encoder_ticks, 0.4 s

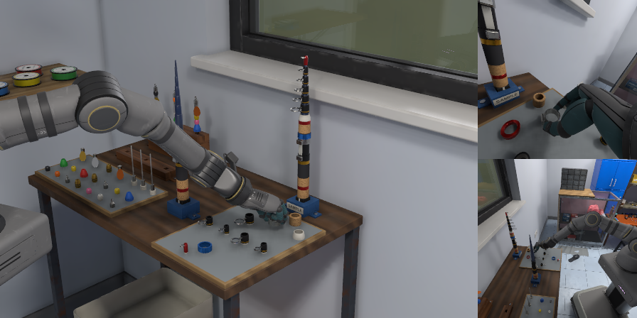R joints 50 73 25 69 62 -27 -24, 575 -379 41, 54 1 -84, 2 -100 0, 14, tips 13 20 105, 13 57 105, 6 37 54. Torso joints 563. Base. Camera -677 -905 748, 83 41 -38, 43 -90 -2
2622,2878,2334,2837,2752,1746,1775,14,13,20,105,13,57,105,6,37,54,563,0,0,2048

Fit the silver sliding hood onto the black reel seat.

2680,2665,2329,3012,2773,1935,1650,0,14,29,103,13,50,104,6,38,54,564,0,0,2048
